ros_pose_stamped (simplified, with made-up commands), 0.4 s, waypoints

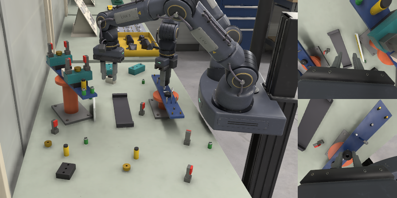R 333 0 967, 0 0 -100, -50 -87 0, 29. L 552 141 1032, 0 0 -100, 99 -15 0, 33. Base. Camera 305 1297 1536, 7 -89 -45, -99 -10 4
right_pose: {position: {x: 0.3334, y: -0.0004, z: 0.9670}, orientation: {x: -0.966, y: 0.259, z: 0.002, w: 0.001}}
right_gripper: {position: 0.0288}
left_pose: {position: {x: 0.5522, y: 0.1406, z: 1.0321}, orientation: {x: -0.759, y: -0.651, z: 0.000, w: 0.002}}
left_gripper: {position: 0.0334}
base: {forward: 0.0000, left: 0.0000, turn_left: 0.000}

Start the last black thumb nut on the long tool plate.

right_pose: {position: {x: 0.3348, y: -0.0021, z: 0.9641}, orientation: {x: -0.966, y: 0.259, z: 0.002, w: 0.001}}
right_gripper: {position: 0.0000}
left_pose: {position: {x: 0.5523, y: 0.1406, z: 1.0320}, orientation: {x: -0.759, y: -0.651, z: 0.000, w: 0.002}}
